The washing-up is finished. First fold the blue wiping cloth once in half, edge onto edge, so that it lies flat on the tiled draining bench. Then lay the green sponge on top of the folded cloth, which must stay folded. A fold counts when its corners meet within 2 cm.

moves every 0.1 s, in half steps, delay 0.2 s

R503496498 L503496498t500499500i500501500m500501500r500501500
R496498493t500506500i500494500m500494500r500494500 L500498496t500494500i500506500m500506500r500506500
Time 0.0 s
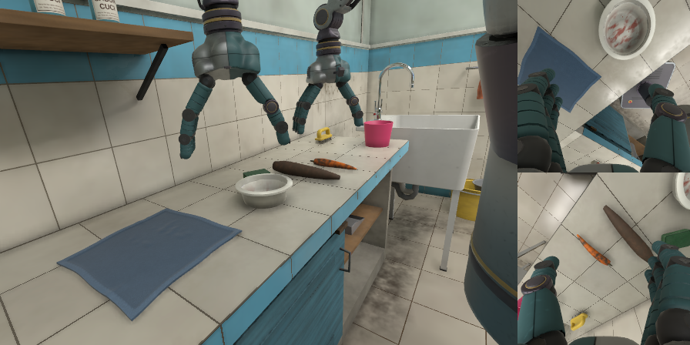C518 R562537496500600500401500490202t500381732i537616735m500616735r463616735e626388427 L482529409500600501600500510202t500620732i537383734m500383734r463383734e509346355

R486498485500502500500t500511500i500489500m500489500r500489500 L494498490500502500500t500488500i500512500m500512500r500512500
R467500471501504502500t500511500i500489500m500489500r500489500 L485502483t500489500i500512500m500512500r500512500
R452500457501506502500t500509499i500489499m500489499r500489499 L475504475501504502500t500490500i500511500m500511500r500511500
R436504443501510502500t500507499i500489499m500489499r500489499 L466508469501508502500t500493500i500511500m500511500r500511500
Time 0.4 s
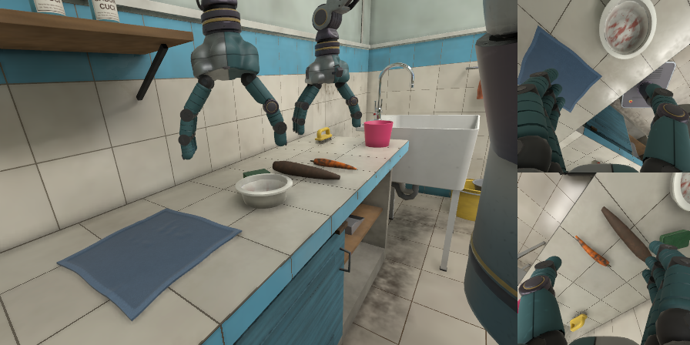C518 R559537493499600499400499491187t500391732i537606735m500606735r463606735e625388426 L481530407500600500600500509186t500609732i537395735m500395735r463395735e508347355

R425506434499512503500t500506500i500489500m500489500r500489500 L458510460500510500500t500494500i500511500m500511500r500511500
R419506431500514504500t500507500i500488500m500488500r500488500 L451512455502514499500t500494500i500511500m500511500r500511500
R416506430501516506500t500508500i500487500m500487500r500487500 L445514450503516501500t500493500i500511500m500511500r500511500
R416508430499518506500t500508500i500488500m500488500r500488500 L444516448501518502500t500492500i500511500m500511500r500511500
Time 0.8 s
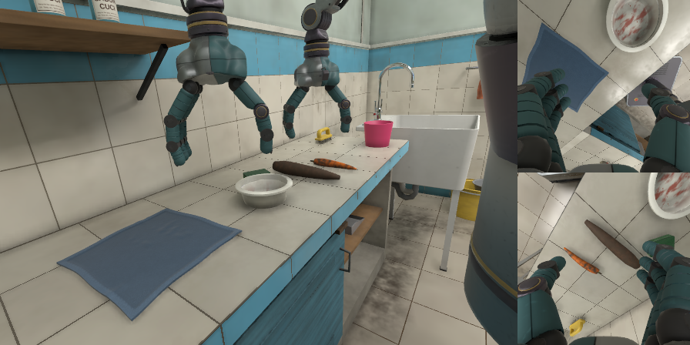C518 R544539481498600500400498500166t500398732i537593735m500593735r463593735e615387421 L472533400500600501600500501166t500602733i537408735m500408735r463408735e504349352

R416510430499518506500t500509500i500488500m500488500r500488500 L444516448501518502500t500491500i500511500m500511500r500511500
R416508430500518507500t500509499i500488500m500488500r500488500 L442518449501520502500t500491499i500511500m500511500r500511500
R415508428500518507500t500510499i500488500m500488500r500488500 L442518449502520503500t500491499i500511500m500511500r500511500
R415510428500520507500t500510500i500488500m500488500r500488500 L442518449502522503500t500490499i500512500m500512500r500512500
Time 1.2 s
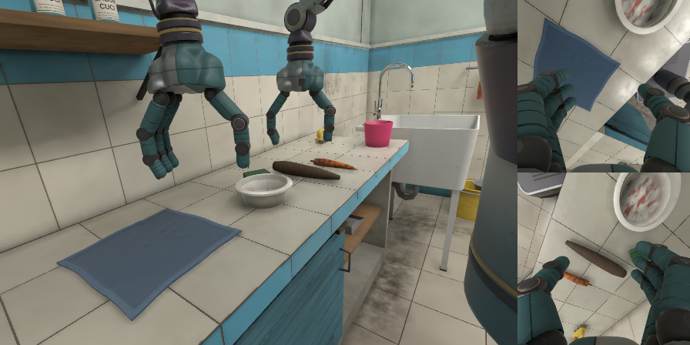C518 R529541469495600500401495512145t500407732i537579734m500579734r463579734e607387416 L461536391500600502599500489146t500593733i537419735m500419735r463419735e499351349

R417512432500520507500t500511500i500488500m500488500r500488500 L440518450502522503500t500490500i500512500m500512500r500512500
R417512432501520509500t500511500i500488500m500488500r500488500 L441520452501522502500t500489500i500512500m500512500r500512500
R417512432501520509500t500512500i500488500m500488500r500488500 L441522452501522502500t500489500i500512500m500512500r500512500
R415512433500520507500t500512500i500488500m500488500r500488500 L441524452502520503500t500489500i500512500m500512500r500512500
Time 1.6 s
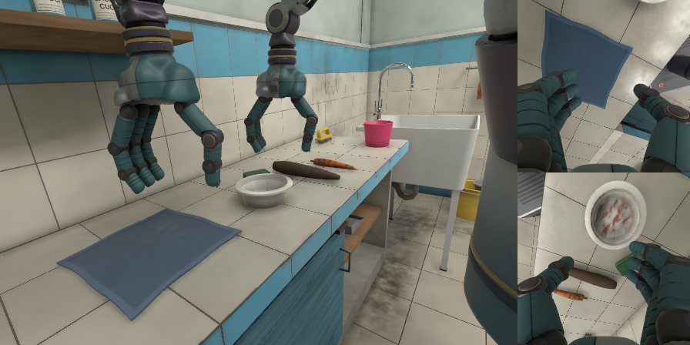C518 R511544455492600501404492527119t500418732i537565734m500565734r463565734e595388407 L449541381500600503596501473121t500583732i537433735m500433735r463433735e492355344

R415516433500520507500t500511500i500488500m500488500r500488500 L441524452502520503500t500489500i500512500m500512500r500512500
R414518434500518507500t500512500i500490500m500490500r500490500 L442526453502520503500t500488500i500512500m500512500r500512500
R415518433500516507500t500512500i500495500m500495500r500495500 L442528456502518503500t500488500i500505500m500505500r500505500
R414518434501516506500t500512500i500496500m500496500r500496500 L443532458502516503500t500488500i500505500m500505500r500505500e451548467
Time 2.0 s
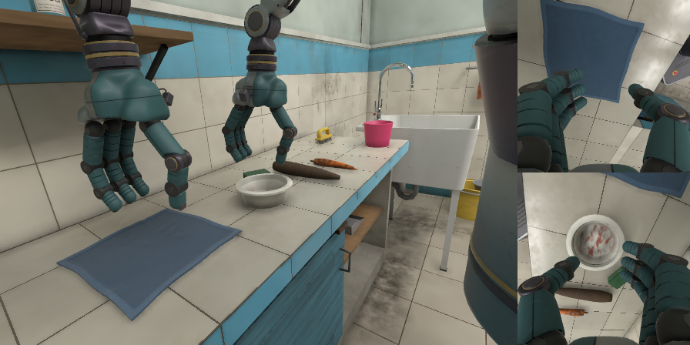C518 R493548442488599503409488541092t500431732i537551735m500551735r463551735e584392398 L436547372500600504591502458095t500570732i537447735m500447735r463447735e484361338

R415522436501516506500t500512500i500498500m500498500r500498500 L444534460502514503500t500488500e453550466
R413526437501512506500t500512500 L445538461501512502500t500488500e454554475
R415530440501510506500t500503500i500497500m500497500r500497500 L446542467501510502500t500497499i500503499m500503499r500503499e455558481
R414534446501508506500t500511498i500493499m500493499r500493499 L450544477t500490498i500507499m500507499r500507499e458558489
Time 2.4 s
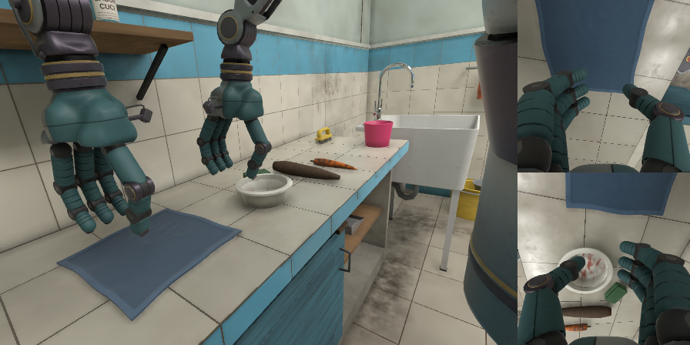C518 R475553429487599505415486551074t500444732i537546735m500546735r463546735e572400388 L424554363500600505585502448075t500557732i537453735m500453735r463453735e476369332

R416540449t500503500i500501500m500501500r500501500 L458548482t500496500i500501500m500501500r500501500e460558497
R424542458t500509498i500498499m500498499r500498499 L470544490502500503500t500493500i500502500m500502500r500502500e467554504
R439544470t500499501i500504501m500504501r500504501 L481538500t500499501i500497500m500497500r500497500e473546510
R456538483 L492526505e480536510
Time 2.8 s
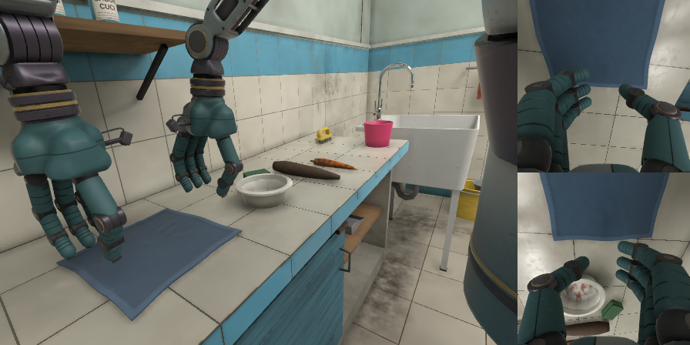C518 R458561418486599505418485555062t500452731i537543734m500543734r463543734e561414378 L414564359501600505583502445063t500549731i537457734m500457734r463457734e467380328

R474528493 L497516507
R488514500i500501500m500501500r500501500 L501508502
R498504501
hold
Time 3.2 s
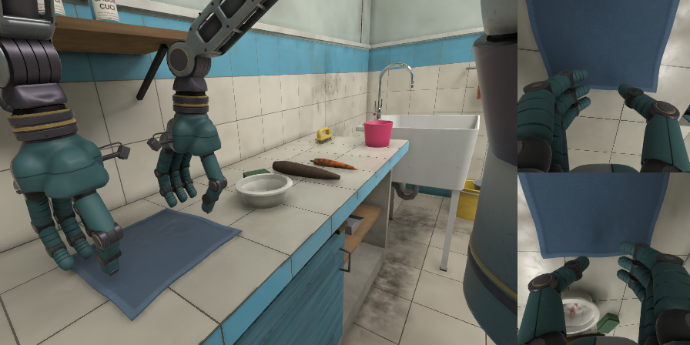C518 R449569414486599506418485555065t500452732i537546735m500546735r463546735e556431374 L412571360500600506583503445065t500548732i537455734m500455734r463455734e464386329

hold
hold
hold
hold
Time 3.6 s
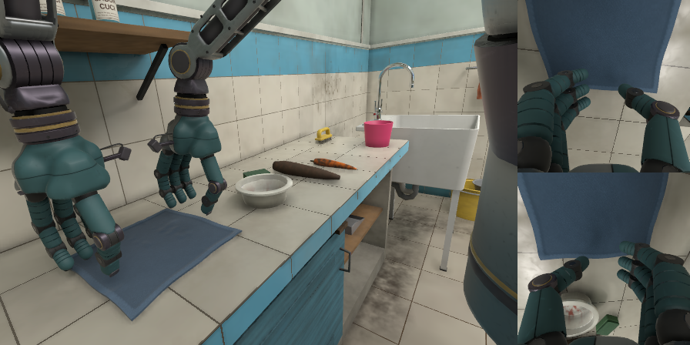C518 R448569415484599506418484555066t500452732i537546735m500546735r463546735e556431375 L412571360499600506583504445065t500548732i537455734m500455734r463455734e464386330

R504494500 L503494498
R506492499 L503492498
hold
hold
hold
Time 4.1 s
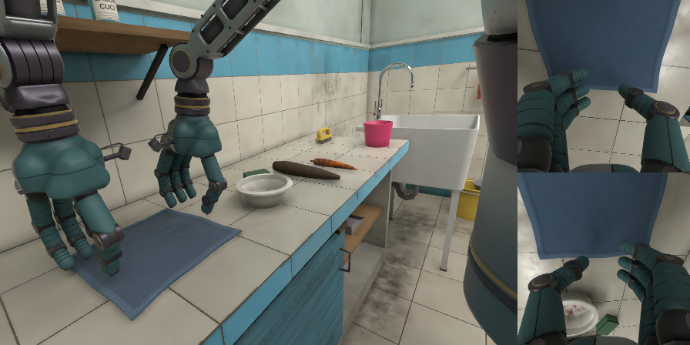C518 R449569415484599506418484555066t500452732i537546735m500546735r463546735e556431375 L412570360499600506583504445065t500548732i537455734m500455734r463455734e464386330

L502496499
hold
R502502492499500498500 L499502498499500498500
R500510486498500497500 L496512498
R500520486496500498500 L495520496498500497500
R500522488496500498500 L495522496
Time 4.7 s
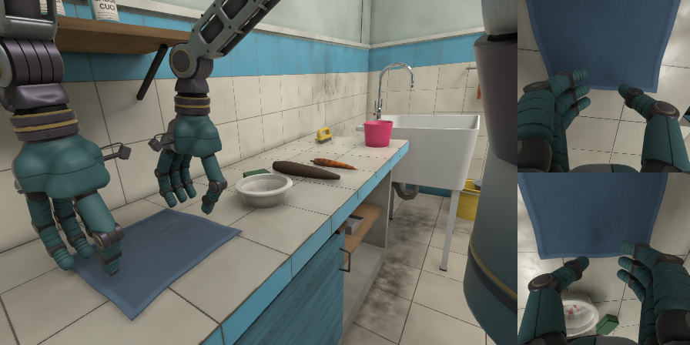C518 R449570414485599505418485555066t500452732i537546735m500546735r463546735e556433375 L412571360500600505583503445065t500548732i537455734m500455734r463455734e463388330

R501520494 L499520498
R502516496 L502516499
R503512498 L503512498
R503508498 L502506499
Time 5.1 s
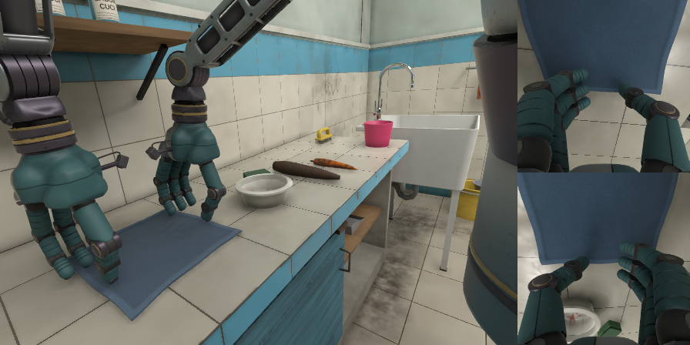C518 R448574412487599503418488555066t500452732i537546735m500546735r463546735e555439375 L410575359502600504583501445065t500548732i537455734m500455734r463455734e461391331

R503502498 L502502499
R503500498
R507500496500500500500 L505500497
R510500494499500498500 L510500494
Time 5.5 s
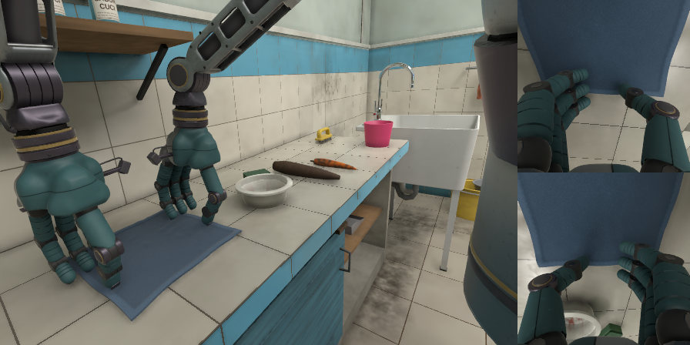C518 R448577412487599503418487555066t500452732i537546735m500546735r463546735e555442375 L411578359501600504583501445065t500548732i537455734m500455734r463455734e460393331

R514500489498500497500 L515498490m500499501
R519502486497500495500 L522498486
R523502483496500493500 L524498482t500502500
R525502484496500493500 L526500481
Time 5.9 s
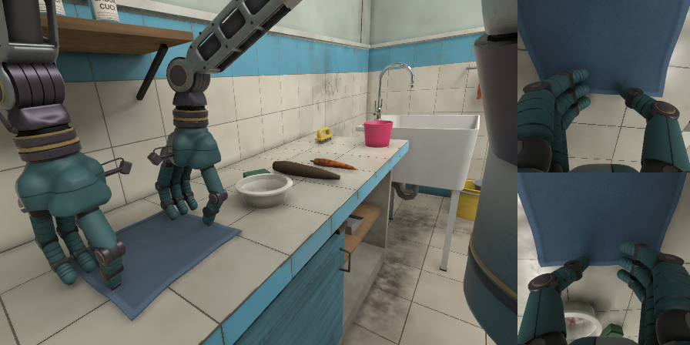C518 R449577412488599502417489555065t500452732i537546735m500546735r463546735e555442375 L412578359501600504583501445065t500547732i537455734m500454734r463455734e461393331

R525502484496498493500t500498500 L524500482m500501500
R523500483496498493500 L524500485t500502501
R518500487497500495500 L518498487
R515500490498500497500 L514500489t500503501m500501500
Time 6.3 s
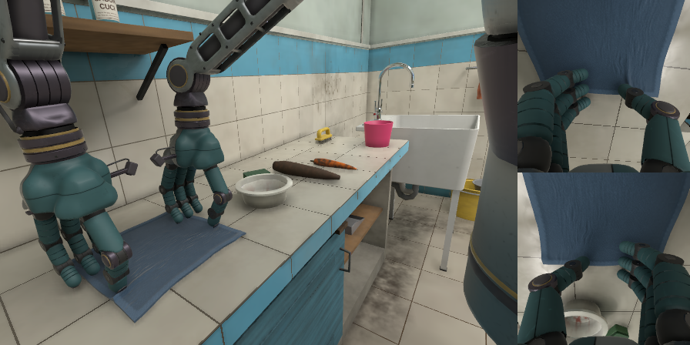C518 R453578409493600499417494555065t500453732i537546735m500546735r463546735e555442375 L416578356501600505583502445066t500547731i537455734m500453735r463455734e461391330

Rt500498501 L511500491
R507498496499500498500 Lm500501500
Rt500497501 L505500497
Lt500503501
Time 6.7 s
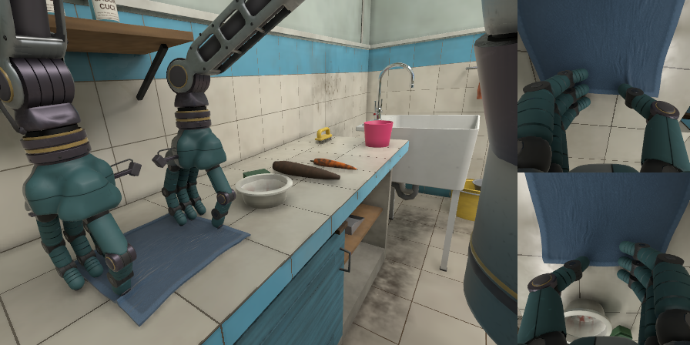C518 R456578407496600497417498555065t500452732i537546735m500546735r463546735e555444375 L418578354501600505583502445066t500548732i537455734m500454735r463455734e462390329

hold
R503498498 L503500498499500498500
R503500498499500498500 L503500498498500497500
Rt500498500 L502500499498500497500
